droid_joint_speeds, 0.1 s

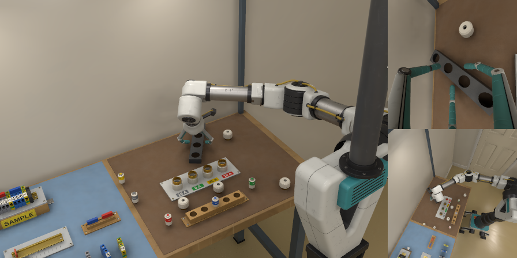R joints 79 13 -79 62 -141 89 88, 763 -84 40, 44 -37 -82, -63 52 -57, 70, tips 0 -41 199, 36 21 199, -36 21 200. Torso joints 324. Base. Camera -414 663 1090, 69 -43 -59, -56 -83 -5

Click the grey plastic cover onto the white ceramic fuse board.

[-0.01, -0.01, 0.00, -0.04, -0.01, -0.03, -0.02, 0.60, 0.000, 0.000, 0.000, 0.000, 0.000, 0.000, 0.000, 0.000, 0.000, 0.000, 0.000, 0.000, 0.00]
